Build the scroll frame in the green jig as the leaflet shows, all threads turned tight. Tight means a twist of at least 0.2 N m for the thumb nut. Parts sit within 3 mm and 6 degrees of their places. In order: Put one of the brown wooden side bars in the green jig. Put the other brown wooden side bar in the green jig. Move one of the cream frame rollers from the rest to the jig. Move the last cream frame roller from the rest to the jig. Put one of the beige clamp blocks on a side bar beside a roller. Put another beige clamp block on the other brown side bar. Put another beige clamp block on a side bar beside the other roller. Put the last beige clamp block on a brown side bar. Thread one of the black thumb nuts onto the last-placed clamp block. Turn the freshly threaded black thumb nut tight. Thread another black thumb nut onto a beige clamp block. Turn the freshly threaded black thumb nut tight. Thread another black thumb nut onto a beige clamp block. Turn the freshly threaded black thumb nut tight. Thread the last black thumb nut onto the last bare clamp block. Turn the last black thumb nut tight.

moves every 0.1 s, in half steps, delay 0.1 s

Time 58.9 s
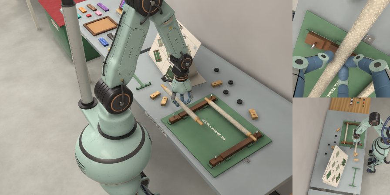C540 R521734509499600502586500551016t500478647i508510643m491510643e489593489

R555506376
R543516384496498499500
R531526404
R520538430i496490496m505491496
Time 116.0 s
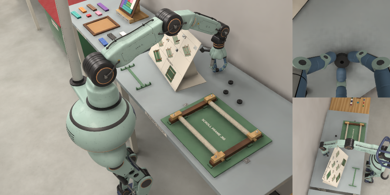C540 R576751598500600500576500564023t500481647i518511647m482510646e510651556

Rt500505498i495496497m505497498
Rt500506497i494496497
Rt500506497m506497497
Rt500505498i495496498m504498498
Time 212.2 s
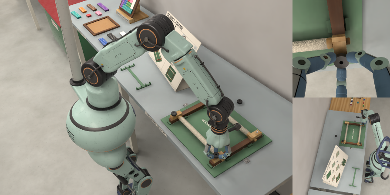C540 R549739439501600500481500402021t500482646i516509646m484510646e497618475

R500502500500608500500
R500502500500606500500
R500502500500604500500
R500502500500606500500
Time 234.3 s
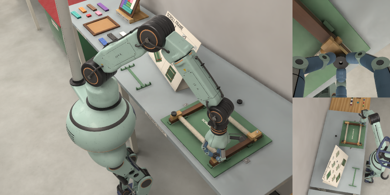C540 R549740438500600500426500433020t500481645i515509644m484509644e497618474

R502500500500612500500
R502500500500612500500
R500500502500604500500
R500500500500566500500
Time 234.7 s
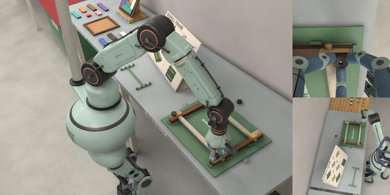C540 R549740439500600500401500510020t500481645i515509644m484509644e497618474

R500500500
hold
hold
Rt500503499i495498498m505497498
Rt500499500i499500500m501500500
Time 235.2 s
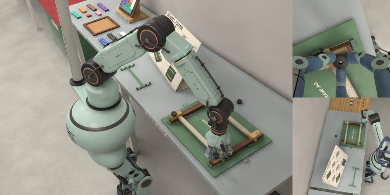C540 R549740439500600500408500538020t500481645i515509644m484509644e497618474

R500500500500476500500t500499500i501501500m499501500
R500498500500432500500t500499500
R500498500500400500500
R500498500500392500500
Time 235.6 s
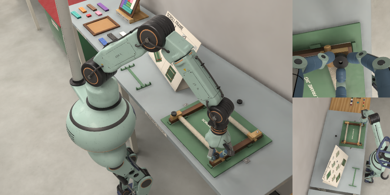C540 R549740439500600500400500506024t500479645i516511645m482510645e497618474

R500498500500388500500
R500498500500388500500i500499500
R500500500500388500500
R500500500500388500500i500498500
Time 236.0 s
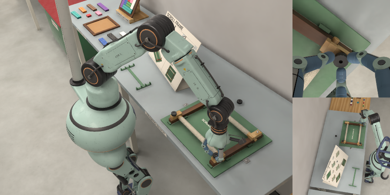C540 R549739439500600500428500431024t500479645i517510645m483510645e497618475

R500500500500390500500
R500500500500388500500i499498499
R500500500500390500500
R500500502500390500500
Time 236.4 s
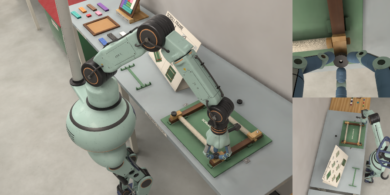C540 R549739438500600500501500400024t500479645i517510645m483510645e497618475

R500500502500388500500i499498499
R500500500500388500500
R500500500500390500500
R500500500500390500500t500501500
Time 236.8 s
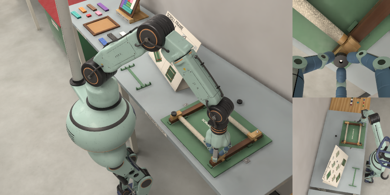C540 R549739439501600500575500434024t500479645i517510644m483510645e497618475

R498500500500390500500i499498499
R498500500500390500500
R500500500500390502500
R500500500498390502500
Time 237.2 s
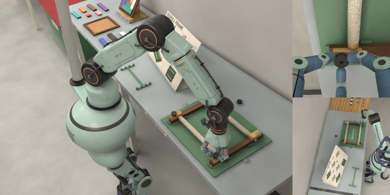C540 R549739439501600500600499509024t500480645i517510644m483510645e497618474

R500500500498388500500i498497500
R500500500500388500500
R500502500500390500500
R500502500500390500500
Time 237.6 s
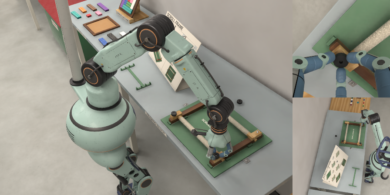C540 R549739439500600500560500580023t500480645i516510645m482510645e497618475

R500502500500390500500t500497502i503500502m498502503
R500504498500388500500i504500502m497502503
R500504498500414500500t500497502i504501502
R500500500498458500500t500499500m499500500
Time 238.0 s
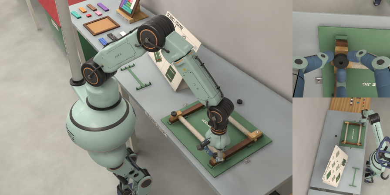C540 R549740439500600500485500599028t500477647i519509646m480512647e497618474

Rt500501499i501502500m500500499
R500500502500500500500
Rt500501500
Rt500510500i494497500m509495500
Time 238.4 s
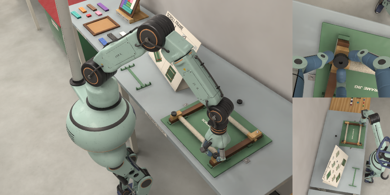C540 R549740439500600500474500597029t500477646i520511647m480511646e497618475

Rt500501500i497499499m502499499
Rt500506497i490494496m509495496
R500500500t500510494i485491492m514492492
Rt500515492i482489489m519489489
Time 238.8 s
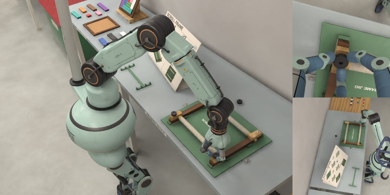C540 R549740439500600500474500597022t500480646i516509646m483509646e497618475

Rt500512495i486492492m515492492
R500500500500522500500t500509496i490494494m511494494
R500500500500560500500
R500500500500586500500m510493494
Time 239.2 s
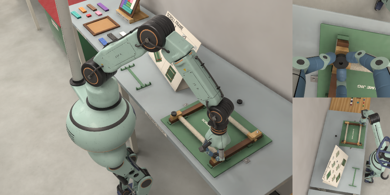C540 R549740439500600500486500599020t500481645i516508645m485510645e497618474

R500498500500596500500i487494494m511491494
R500498500500596500500t500511495i485493493m512490493
R500500500500596500500t500513494i483492491m514489491
R498500500500598500500i482491490m515489490
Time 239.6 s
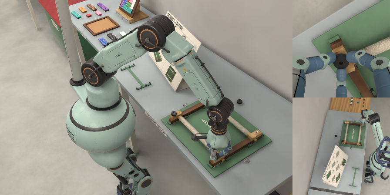C540 R549740439500600500554500584020t500481645i516508645m485509645e497618475

R498500500500598500500
R500500500500596498500
R500500500500596498500
R500498500502596500500
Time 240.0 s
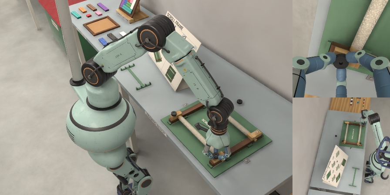C540 R549740439501600500596500528019t500482645i516508645m485509645e497618475

R500500500502596500500
R500500500500588500500m515488491
R500500500500570500500
R500500500500556500500t500511495i485493492m511490493
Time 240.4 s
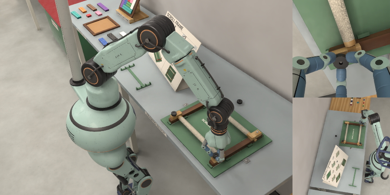C540 R549740439500600500593500462019t500482645i516508645m485509645e497618474

R500498500500552500500t500509496i489495494m509492495
R500498500500550500500
R500500500500550500500
R500500500500550500500m509491494
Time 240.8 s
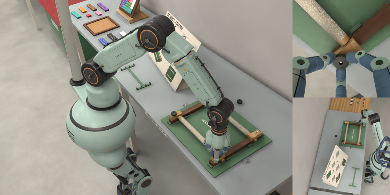C540 R549740439500600500572500430020t500481645i516509645m484509645e497618474

R500500502500552500500
R500500502500552500500
R500498500500552500500
R500498500500550500500
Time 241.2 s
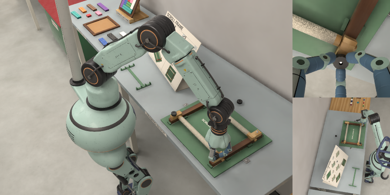C540 R549740439500600500540500408020t500481645i515509645m484508645e497619474

R500500500500552498500
R500500500500552498500
R500498500500552500500
R500500500500550500500
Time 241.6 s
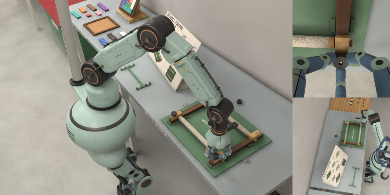C540 R549740439501600500502500400020t500481646i515509645m484508645e497618474

R500500500500550500500
R500500500500552500500
R500498502500552500500
R500498502500550500500
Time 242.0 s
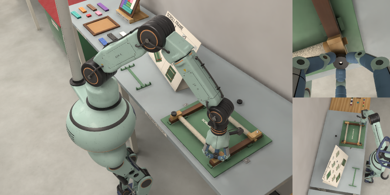C540 R549740439500600500464500407020t500481645i515508645m484508645e497618474

R500500500500550500500
R500500500500552500500
R500500500500550500500i488494494m510490494
R500500500500550500500t500511495i486493493m512489493
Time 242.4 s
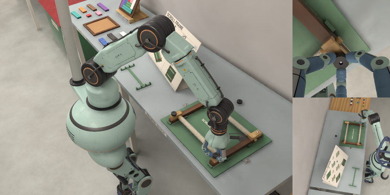C540 R549740439500600500432500426020t500482645i516508645m485509645e497618474

R500498500500552500500t500513494i483493492m513487492
R500498500500552500500t500514493i482493491m513486491
R500500500500552500500i481494490m512486491
R500500500500540500500
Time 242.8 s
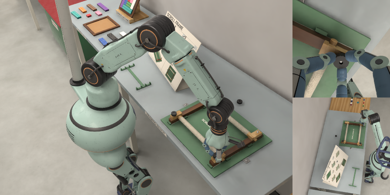C540 R549740439500600500410500457019t500482645i517506645m486509645e497618474

R500498500500520500500
Ri480495490m510485491
hold
R500500500i479496490m510484491
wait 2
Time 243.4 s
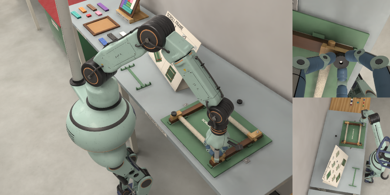C540 R549740439500600500405500469019t500482645i517506645m487510645e497618474

Ri479497490m509483491
hold
R500500500500504500500
R500500500500516500500
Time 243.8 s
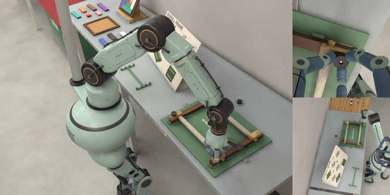C540 R549740439500600500405500469019t500482645i517507645m486509645e497618474

R500500500500528500500
R500498500500532500500
R500498500500534500500
R500500500500534500500i479498490m510483491
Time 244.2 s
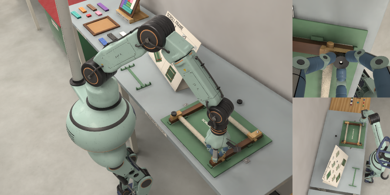C540 R549740439500600500401500484019t500482645i517507645m485509645e497618474

R500500500500530500500
R500500500500498500500
hold
hold
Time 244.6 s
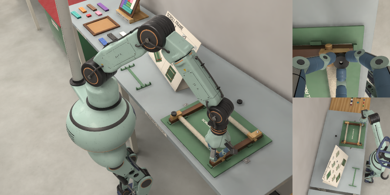C540 R549740439500600500400500498019t500482645i517507645m485508645e497618474

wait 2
Rt500512494i483495491m512487492
Rt500506498i491499497m505494497
Rt500499500i500501500m499500500
Rt500497500i502502500m498501500
Rt500496500i503503500m496501500
